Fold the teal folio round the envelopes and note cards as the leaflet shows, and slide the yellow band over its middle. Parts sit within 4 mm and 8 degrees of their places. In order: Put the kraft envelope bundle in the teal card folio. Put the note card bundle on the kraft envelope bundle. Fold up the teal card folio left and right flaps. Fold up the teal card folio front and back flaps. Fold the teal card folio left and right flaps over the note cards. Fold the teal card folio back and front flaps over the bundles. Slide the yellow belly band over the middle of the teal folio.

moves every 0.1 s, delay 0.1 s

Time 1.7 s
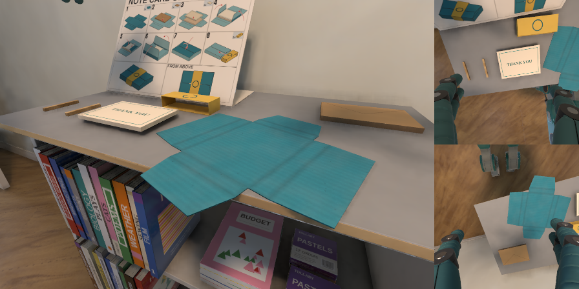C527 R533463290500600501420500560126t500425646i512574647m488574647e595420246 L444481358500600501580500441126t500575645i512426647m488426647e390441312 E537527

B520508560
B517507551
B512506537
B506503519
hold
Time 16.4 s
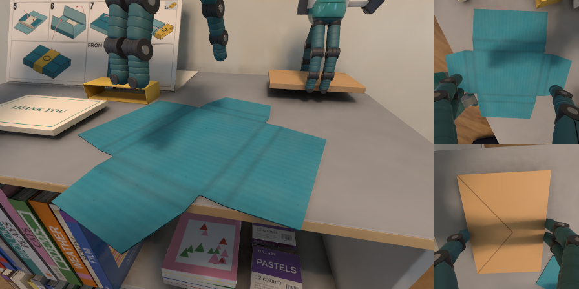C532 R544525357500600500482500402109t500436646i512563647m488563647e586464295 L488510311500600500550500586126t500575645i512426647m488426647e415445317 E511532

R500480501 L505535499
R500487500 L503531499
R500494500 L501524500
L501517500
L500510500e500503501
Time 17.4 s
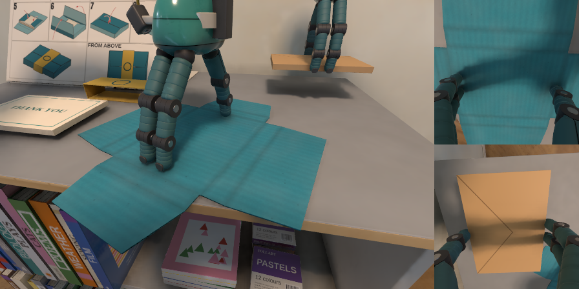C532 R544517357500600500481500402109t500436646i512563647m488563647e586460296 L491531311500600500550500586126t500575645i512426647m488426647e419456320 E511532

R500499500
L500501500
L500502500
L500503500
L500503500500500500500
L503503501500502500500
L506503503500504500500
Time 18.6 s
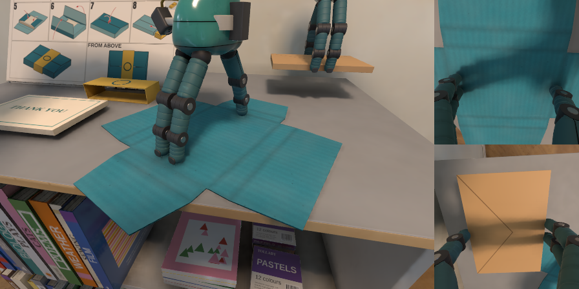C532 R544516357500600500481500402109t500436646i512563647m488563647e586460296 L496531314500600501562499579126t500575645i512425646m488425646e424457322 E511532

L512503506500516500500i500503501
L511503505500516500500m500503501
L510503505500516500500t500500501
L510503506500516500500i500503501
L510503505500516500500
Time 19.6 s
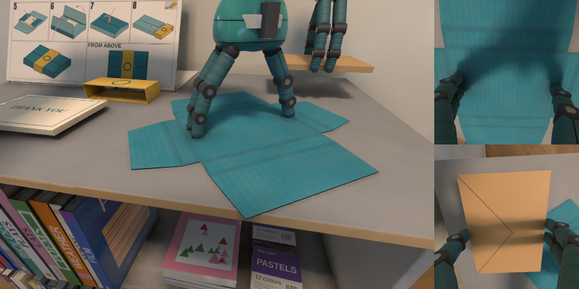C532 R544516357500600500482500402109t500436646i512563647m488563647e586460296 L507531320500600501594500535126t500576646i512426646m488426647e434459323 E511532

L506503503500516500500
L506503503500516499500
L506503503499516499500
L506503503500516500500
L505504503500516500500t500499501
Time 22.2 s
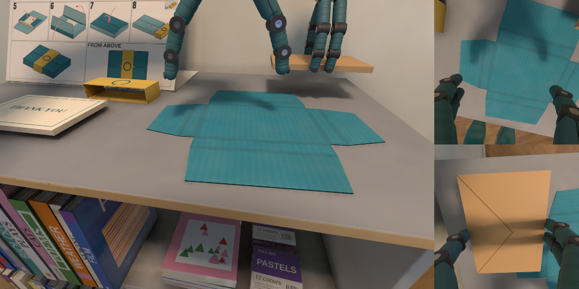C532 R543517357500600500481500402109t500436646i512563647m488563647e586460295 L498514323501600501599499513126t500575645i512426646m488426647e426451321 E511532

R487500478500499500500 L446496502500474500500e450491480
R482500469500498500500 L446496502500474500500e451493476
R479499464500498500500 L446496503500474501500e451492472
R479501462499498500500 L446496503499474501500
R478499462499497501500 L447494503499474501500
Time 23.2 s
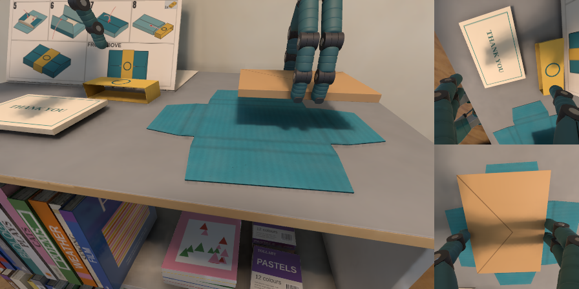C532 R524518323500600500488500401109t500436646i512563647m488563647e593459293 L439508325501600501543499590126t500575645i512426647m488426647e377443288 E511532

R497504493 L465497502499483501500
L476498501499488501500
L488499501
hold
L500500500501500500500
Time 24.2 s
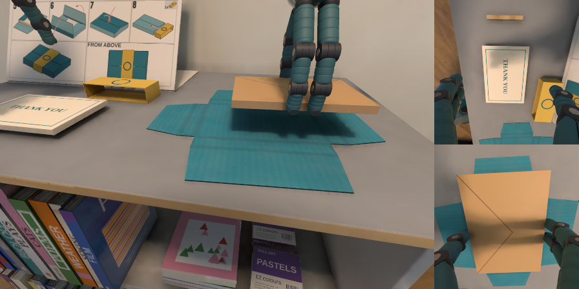C532 R523520321500600500489500401109t500436646i512563647m488563647e592460293 L425507326500600500520499598126t500575645i512426647m488426647e370442276 E511532

R485507503
R480510504
R481513503
R485514502
R492514501
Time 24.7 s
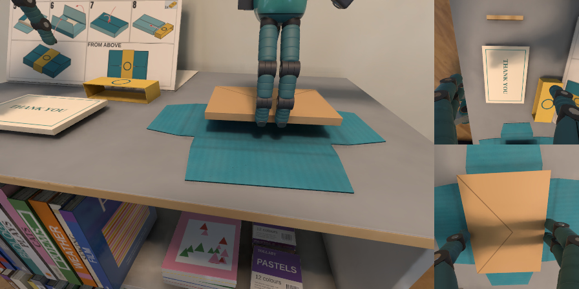C532 R514525322500600500489500401109t500436646i512563647m488563647e585463296 L425507326500600500520500598126t500575645i512426647m488426647e370442276 E511532

R497511500
R499507500
R500504500
hold
hold
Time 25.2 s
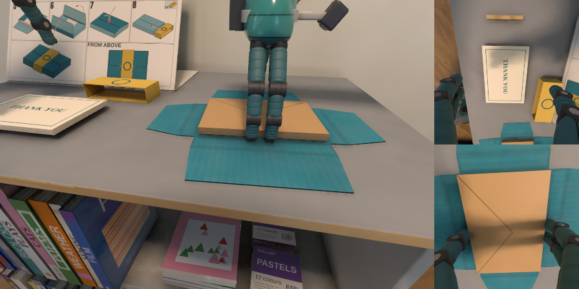C532 R512529322500600500489500401109t500436646i512563647m488563647e583467297 L425507326500600500520500598126t500575645i512426647m488426647e370442276 E511532

hold
R500500500
R500501500
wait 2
R500501500t500510502m500493502
Rt500506502i500495502m500495501
Rt500503502i500501501m500501501
Rt500494500i500507500m500506500
Rt500490499i500506500m500509499
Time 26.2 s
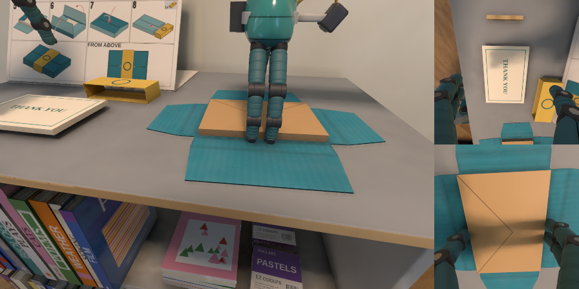C532 R513530323500600500489500401112t500436647i512564648m488564648e583467297 L425507326500600501520499598126t500575645i512426647m488426647e370442276 E511532

Ri500508499m500508499
Rt500494499m500506499
Ri500505499
Rt500499500
R500498500t500504500i500496500m500495500
R500491500t500512500i500487500m500487500
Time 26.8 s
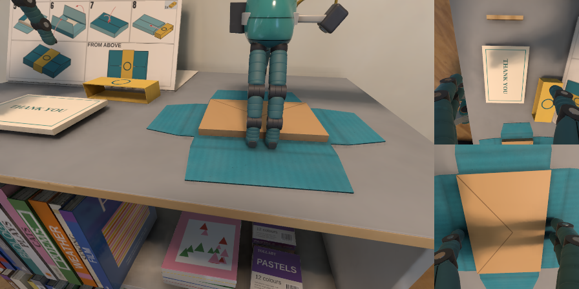C532 R513530322500600500489500401126t500425646i512575646m488574646e583467297 L425507326500600500520500598126t500575645i512426647m488426647e370442276 E511532

R500482501 L501501500
R503472500500505500500t500510500i500489500m500489500e504482499 L502505500
R508465499500511501500t500507500i500489500m500489500e508478497 L503510499500499500500
R515469499499518501500t500505500i500488500m500488500e517483493 L505518498
R523477498499525501500t500505499i500489500m500488500e522487490 L506525498499499500500
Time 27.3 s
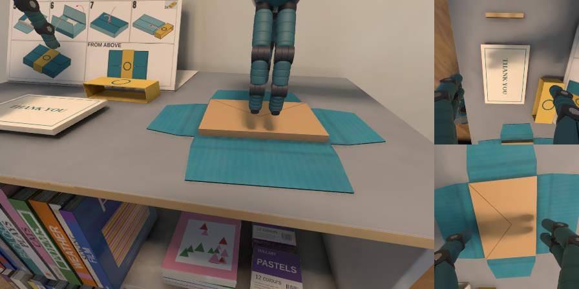C532 R514519322500600501481500402101t500440646i512558647m488558647e585460296 L425509326500600500520500598126t500575645i512426647m488426647e370442277 E511532

R528485497499529501500t500506499i500489498m500488497e527492487 L506528498
R531489497499531502500t500507500i500488494m500488493e527492485 L506528498500499500500
R533491496498532502500t500508500i500488489m500487487 L504526498
R533491496498532501500t500509499i500487486m500488487 L502522499
R533493496498532501500t500509495i500489489m500489490 L500517499
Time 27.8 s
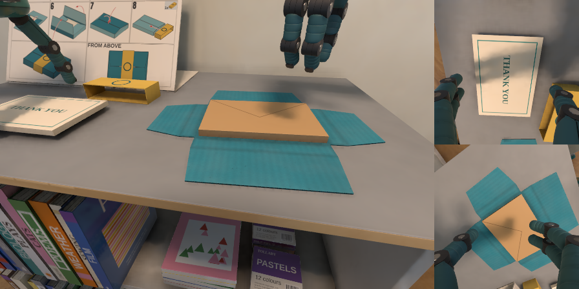C532 R529510321496600500433497426072t500449646i512539641m488538640e599455289 L428524325500600500518500598126t500575645i512426647m488426647e372445281 E511532

R533493496498532501500t500510492i500490494m500490496 L500512500
R533492496498532501500t500510489i500490498m500491499 L500507500
R533492496499531501500t500512488i500489500m500495500 L500504500
R532493496499530502500t500510492i500495500m500495500e523492476 L500502500
R529493497499528502500t500508496i500495500m500495500e518490477
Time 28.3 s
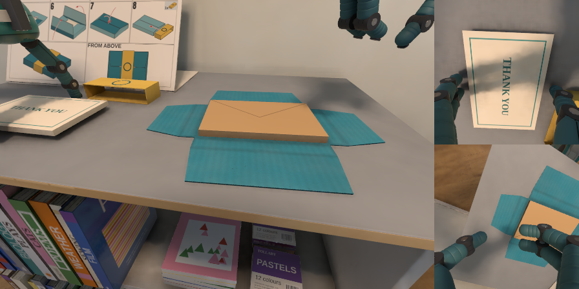C532 R547506318493600500403493477041t500465634i512523631m488523631e613453277 L428530325500600500518500598126t500575645i512426647m488426647e372447283 E511532

R522494498499521501500t500506499
R514496498499514500500t500505500
R507498499499507500500t500508500
Rt500504499i500498499m500498499
Rt500503500i500500499m500500499
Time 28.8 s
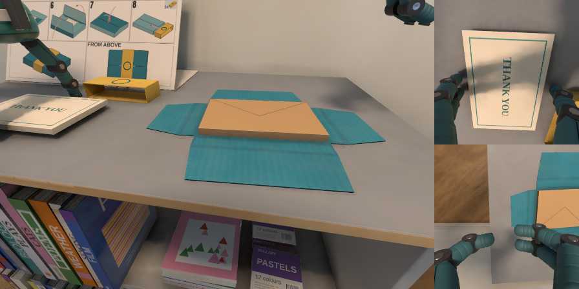C532 R557503317491600501401491511025t500476630i512518631m488518631e620449269 L428530325500600500518500598126t500575645i512426647m488426647e372447283 E511532

Rt500501499i500499499m500499499
Rt500502500i500501500m500501500 Lt500495500i500504500m500504500
Rt500502499i500499500m500499500 Lt500487500i500512500m500512500
Rt500502500i500501501m500500501 Lt500487500m500512500
Rt500501500 Lt500490500i500511500m500511500
Lt500501501i500499500m500499500
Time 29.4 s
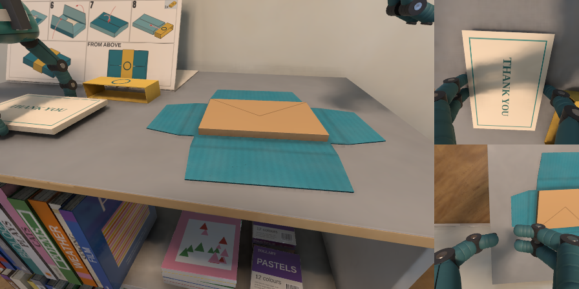C532 R557503317491600501401491511020t500481629i512517630m488518631e620450269 L428530325500600500518500598109t500563645i512437647m488438647e372447283 E511532

Lt500498502i500501501m500501501
Lt500492503i500504502m500505502
Lt500489501i500509501m500509501
Lt500490501
Li500508501m500508501
Lt500489501i500508501m500509501
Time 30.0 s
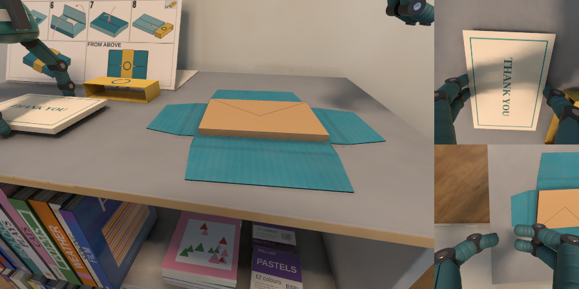C532 R557503317491600501401491511020t500481629i512518631m488518631e620450269 L428530325500600500518500598105t500561646i512439647m488439647e372447283 E511532

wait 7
L500497500
L500493500
L501486500
L504480500
L513477500500499500500
L524479500e511495515
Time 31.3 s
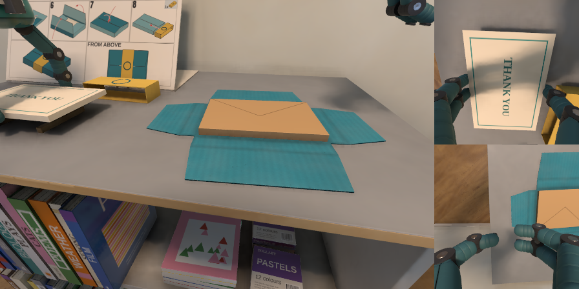C532 R557503317491600501401491511020t500481629i512518631m488518631e620450269 L429524325500600500518500598105t500561646i512439647m488439647e372446282 E511532

L536487500499499500500
L545494501
R500501500 L549498500500499500500
L551499500500498500500
L551500499
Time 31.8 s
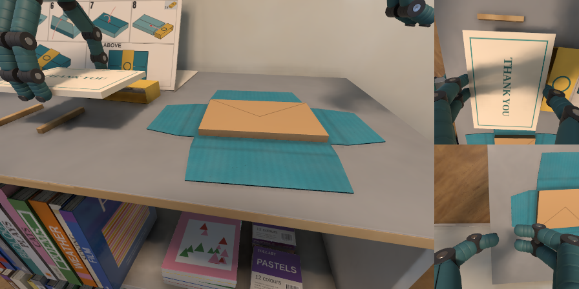C532 R557503317491600501401491511020t500481629i512518631m488518631e620450269 L446518325500600499517501599105t500561646i512439647m488439647e382446296 E511532

L551500500500499500500e539504533
L551500500e543501530
L551500500500499500500
L550500499500498500500
L549500499
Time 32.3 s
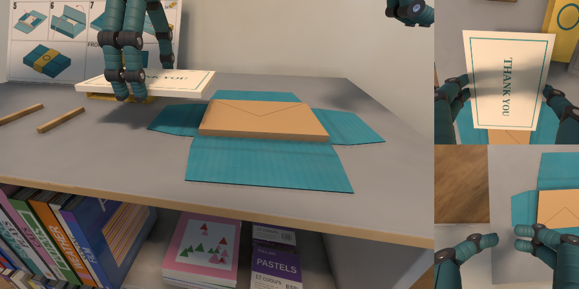C532 R557503317491600501401491511020t500481629i512518631m488518631e620450269 L477518325500600499514501599105t500561646i512439647m488439647e405449314 E511532

L548501500501499499500
L543504500501499499500
L531506500
L519506500
L509503500
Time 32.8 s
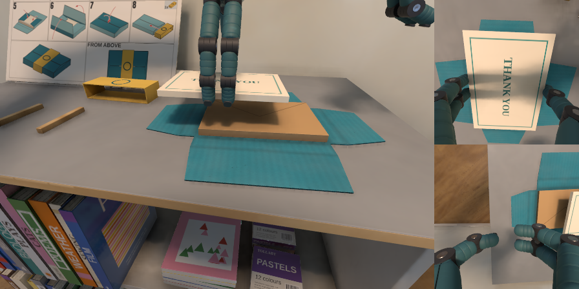C532 R557503317491600501401491511020t500481629i512518631m488518631e620450269 L500520325500600499512501599105t500561646i512439647m488439647e427452322 E511532

hold
hold
hold
L503501499
L508503498
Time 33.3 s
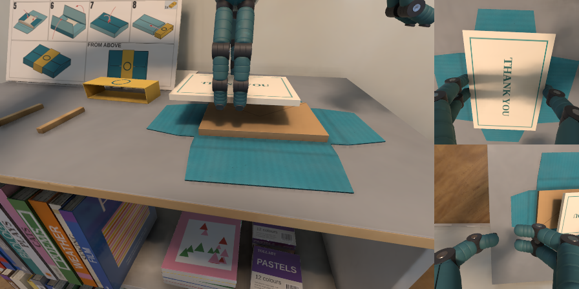C532 R557503317491600501401491511020t500481629i512518631m488518631e620450269 L503521325500600500512500599105t500561646i512439647m488439647e429453322 E511532

L514505497499499499500e514502502
L518507496e517503502
L516509496499500499500e515506502
L512511498e511506501
L506513498
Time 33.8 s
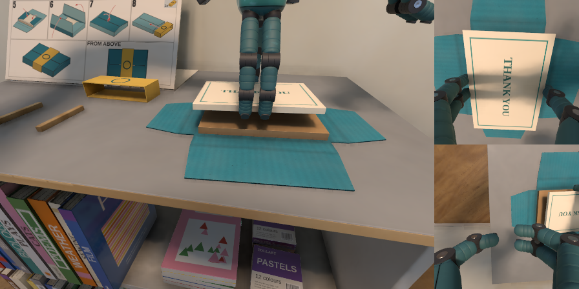C532 R557503317491600501401491511020t500481629i512518631m488518631e620449269 L510524323501600498511502599105t500561646i512439647m488439647e436454323 E511532

L503509500
L500507500
L500503500
hold
hold
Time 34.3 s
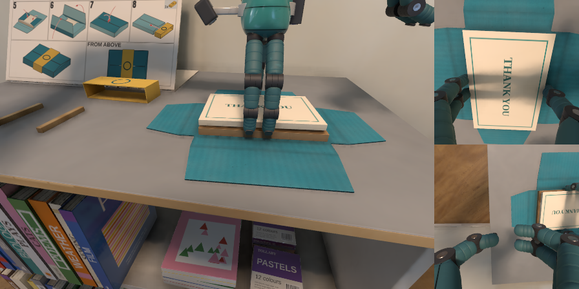C532 R557503317491600501401491511020t500481629i512518631m488518631e620450269 L512528323502600498511502599105t500562646i512439647m488439647e438457323 E511532

Lt500490501m500508501
Lt500493502i500505501m500505501
Lt500499502i500498501m500499501
Lt500507501i500491500m500491500
Lt500511499i500493500m500492500
Lt500509499i500493500m500493500
Li500494499m500494499
Lt500504499
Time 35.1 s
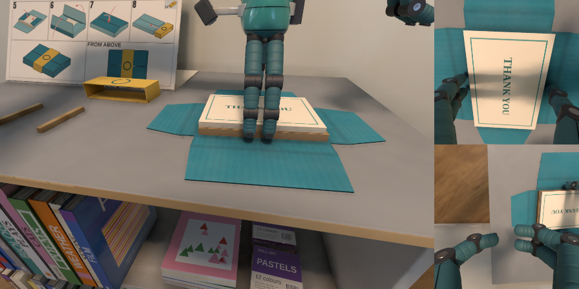C532 R557503317491600501401491511020t500481629i512518631m488518631e620450269 L512528323502600498511502599124t500571646i512431647m488431647e438457323 E511532

hold
R500501500 L500499500t500497500i500504500m500504500
R496506501 L500494500t500488500i500512500m500512500
R492514501 L500488500m500512500
R486524503 L498480500500499500500t500490499i500510499m500511499
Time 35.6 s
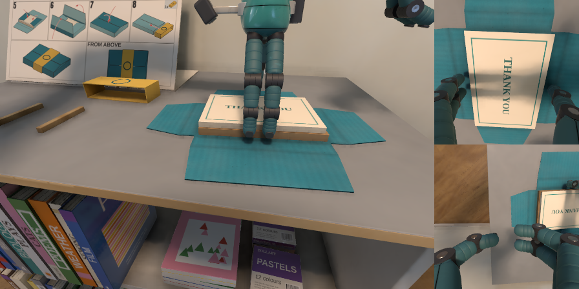C532 R557504318491600501401491511020t500481629i512518631m488518631e620450269 L512527323502600498511502599121t500570646i512432647m488432647e438457323 E511532

R482531504 L496476501500496500500t500493499i500510499m500511499
R483533503 L492481501499491500500t500494500i500511500m500511500
R487530503 L487488501499487500500t500494500i500512500m500512500
R493525502 L483494502499483500500t500494500i500513498m500513496
R497519500 L482499502499481500500t500492500i500512494m500512492
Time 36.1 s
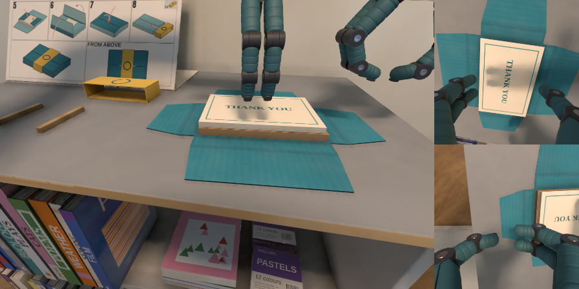C532 R549519319492600501401492511020t500481629i512518631m488518631e615458276 L508518323502600498499502600091t500557646i512449647m488450647e433451322 E511532

R499513499 L481501502499480500500t500492500i500513488m500514485
R500508500 L480501502499480500500t500491498i500512486m500512487
L480501502498479500500t500491495i500511490m500511492
L480501501498480500500t500491491i500510495m500510497e480495495
L481500502499480500500t500490488i500510498m500512499
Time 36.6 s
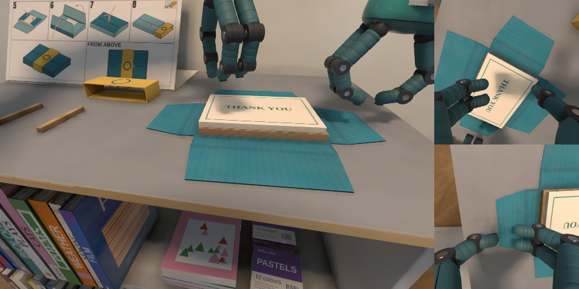C532 R548526319491600501401491511020t500481629i512518631m488518631e615462276 L498518324504600497462505592058t500545644i512469632m488470631e422451320 E511532

L481500502499480500500t500488489i500506500m500505500
L480501502498480500500t500490492i500505500m500505500
L480501501498480500500t500492496i500505500m500503500
L481501501499480500500t500494499
L481500502499480500500t500495500
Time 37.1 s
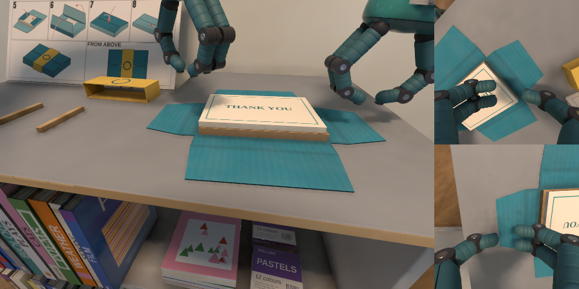C532 R548526319491600501401491511020t500481629i512518631m488518631e615461276 L487518325506600496430507571032t500529629i512479631m488480631e411449317 E511532

L481500502499480500500t500493500
L481501501499481500500
L484505501499483500500t500498500
L487509501499487500500t500499499i500502499m500502499
L492513501499492500500t500498500i500501500m500500501
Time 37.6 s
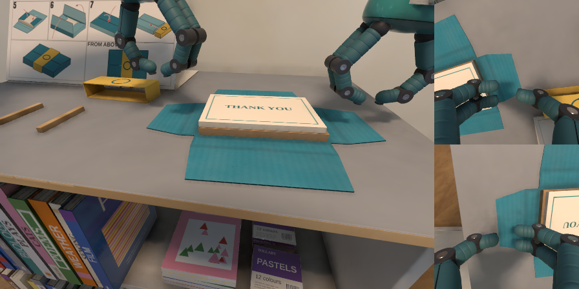C532 R548526319491600501401491511020t500481629i512518631m488518631e615461276 L477519326508600497410509542022t500521629i512482631m488482630e401449312 E511532

L497515501m500501500
L499513501500499500500i500499500m500499500
L500509500i500499500m500499500
Le501497500
hold
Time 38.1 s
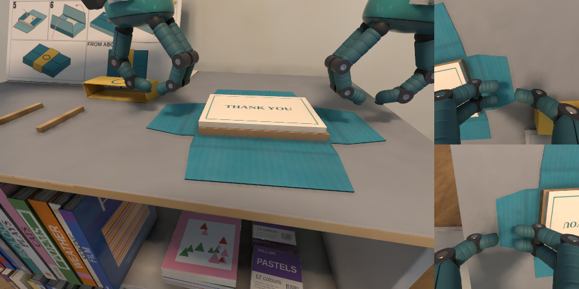C532 R548526319491600501401491511020t500481629i512518631m488518631e615461276 L475525326508600497407509535020t500519629i512482630m488482630e399452311 E511532

L500500500
hold
hold
hold
R501503499 L500503499
R503507498 L499507498
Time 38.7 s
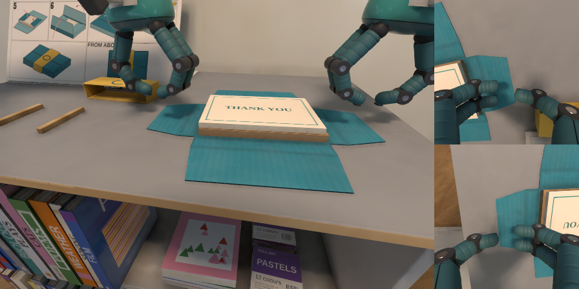C532 R548526319491600501401491511020t500481629i512518631m488518631e615462276 L475526326508600497407509535020t500519629i512482630m488482630e400451311 E511532

R504511497 L499512498
R503513497 L499515498
R501513498e501503499 L499515498
R500511499e500502500 L499512499
R500507500 L500507500
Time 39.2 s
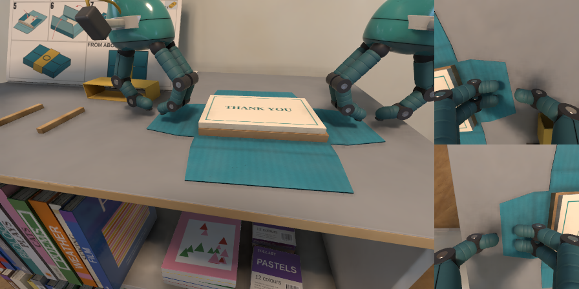C532 R550532318491600501401491511020t500481629i512518631m488518631e616464275 L474532325508600497407509535020t500519629i512482630m488482630e400454312 E511532

R500504500 L500504500
R500502500
hold
hold
hold
